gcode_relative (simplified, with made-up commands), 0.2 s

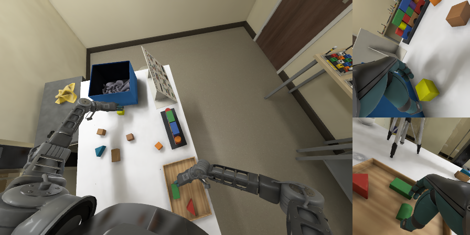R 126 -65 54, -16 -11 -98, -58 82 0, 60, tips 15 9 125, 24 85 126, 7 84 125, -10 41 66. L 451 572 80, 36 13 -92, -36 93 0, 62, tips 15 -8 124, 24 -85 126, 7 -85 125, -10 -40 66. Base. Head 17 69. Camera 213 17 903, 35 11 -93, 30 -95 0

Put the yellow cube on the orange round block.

T1 G91 G1 X0.0 Y0.0 Z0.0 A0.0 B0.0 C0.0 S60.3
T2 G91 G1 X0.3 Y-1.0 Z-3.5 A0.0 B0.0 C-0.5 S62.4
